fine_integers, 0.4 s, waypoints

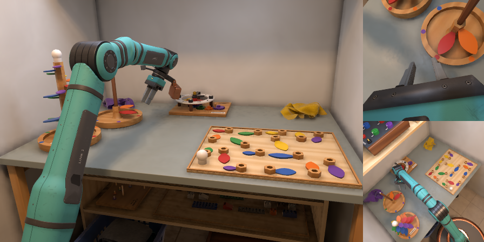R 843 -41 114, -38 42 -83, 73 68 1, 42. Base. Camera -456 -512 456, 93 22 -31, 21 -98 -4
84257,-4098,11374,-10287,-23621,-3340,4172,0,0,0

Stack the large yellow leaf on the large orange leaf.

79512,-20160,11104,-4738,-26828,-1168,4172,-7,-7,-1
